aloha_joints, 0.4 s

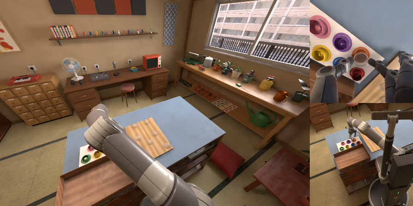R joints -48 59 -31 69 11 70 40, 654 348 81, 1 -1 -100, 71 -71 2, 40, tips 0 -34 176, 30 108 169, 0 30 178, -30 110 169. Torso joints 791. Base. Camera 24 135 854, 77 -20 -61, -25 -97 0
[-0.836, 1.032, -0.542, 1.205, 0.185, 1.218, 0.704, 0.26, 0.000, -0.034, 0.176, 0.030, 0.108, 0.169, 0.000, 0.030, 0.178, -0.030, 0.110, 0.169, 0.791, 0.000, 0.000, 0.000]

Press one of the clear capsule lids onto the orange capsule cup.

[-0.833, 1.050, -0.535, 1.205, 0.198, 1.196, 0.710, 0.17, 0.000, -0.028, 0.175, 0.030, 0.109, 0.169, 0.000, 0.021, 0.176, -0.030, 0.109, 0.169, 0.791, 0.000, 0.000, 0.000]
